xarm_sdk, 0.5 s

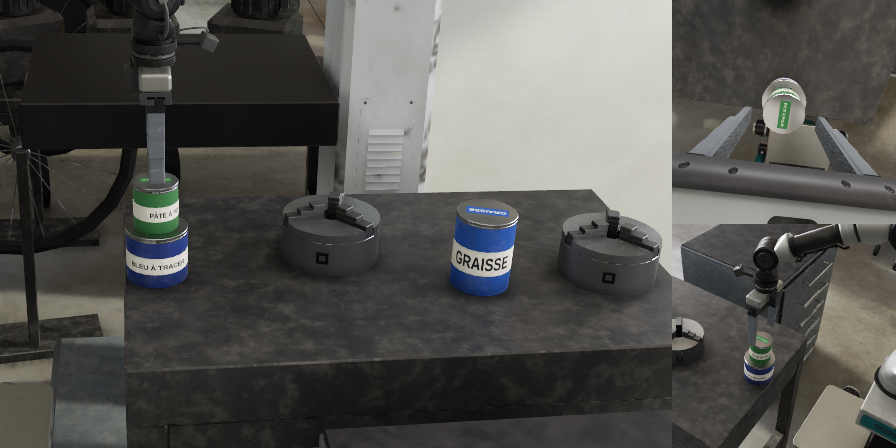R 455 138 204, 0 0 -100, 0 -100 0, 100. Camera 417 -1531 900, 18 88 -43, 98 -17 6
arm.set_servo_cartesian([455.3, 138.0, 204.0, -180.0, -0.1, 0.0])
arm.set_gripper_position(667)

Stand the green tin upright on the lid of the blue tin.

arm.set_servo_cartesian([455.4, 137.9, 255.8, -180.0, 0.0, 0.0])
